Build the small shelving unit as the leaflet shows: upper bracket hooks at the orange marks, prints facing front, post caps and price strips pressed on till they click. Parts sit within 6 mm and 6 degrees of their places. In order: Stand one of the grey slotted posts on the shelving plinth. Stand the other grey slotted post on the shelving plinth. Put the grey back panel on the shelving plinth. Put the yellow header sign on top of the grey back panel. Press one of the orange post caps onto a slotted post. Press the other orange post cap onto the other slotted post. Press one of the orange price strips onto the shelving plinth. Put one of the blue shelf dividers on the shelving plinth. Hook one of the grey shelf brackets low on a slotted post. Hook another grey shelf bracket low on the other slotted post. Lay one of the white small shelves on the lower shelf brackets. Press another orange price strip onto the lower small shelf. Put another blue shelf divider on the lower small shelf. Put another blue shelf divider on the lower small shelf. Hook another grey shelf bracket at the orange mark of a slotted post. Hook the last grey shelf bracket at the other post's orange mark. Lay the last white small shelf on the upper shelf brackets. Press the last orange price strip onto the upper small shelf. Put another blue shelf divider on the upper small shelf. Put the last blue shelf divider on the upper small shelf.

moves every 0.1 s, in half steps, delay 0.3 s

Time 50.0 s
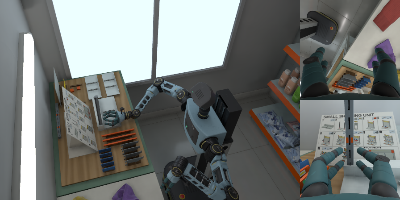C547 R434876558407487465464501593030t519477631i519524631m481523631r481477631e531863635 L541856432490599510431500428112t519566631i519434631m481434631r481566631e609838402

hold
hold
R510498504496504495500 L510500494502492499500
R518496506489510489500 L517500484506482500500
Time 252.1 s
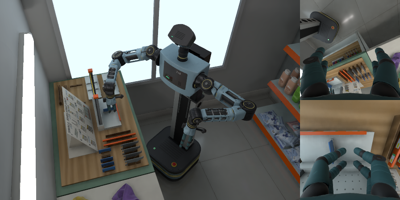C547 R442871575498600497529497404016t518484631i519516631m481516631r481484631e453817655 L564840494487599503476500403112t519566631i519434631m481434631r481566631e646790508

R575490378497500508500t500499500i500501500m500499499r500499500
R574496380497500508500t500504499i500494498m500493498r500506498
R574502380497500508500t500508497i500488495m500488495r500512495
R574510380497500508500t500512495i500481492m500482492r500518492
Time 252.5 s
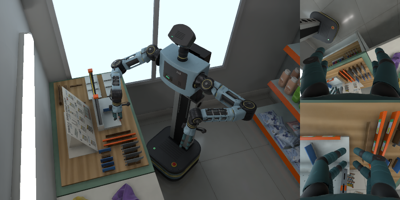C547 R454868555494600497529498404013t518485630i519515630m481513630r481485630e453822635 L564840494487599503476500403112t519566631i519434631m481434631r481566631e646789508

R574516380497500508500t500497501i500504502m500506502r500496502
R571520384497500508500t500493503
R567520392497500508500m500510504
R555518410497500508500
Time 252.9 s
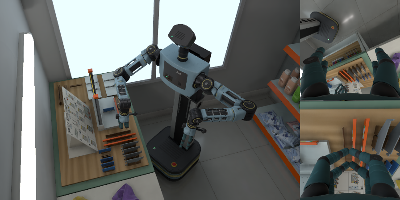C547 R466869535490599496529499404000t518492627i519504626m481505627r481493627e459823615 L564840494487599503476500403112t519566631i519434631m481434631r481566631e646789509

R541514433r500498501
R525508461
hold
hold
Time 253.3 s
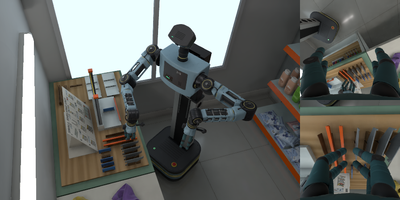C547 R477872517486599496528500404013t518485631i519514631m481515631r481485631e471821597 L564840494487599503476500403112t519566631i519434631m481434631r481566631e646789509

hold
hold
R501500502
hold
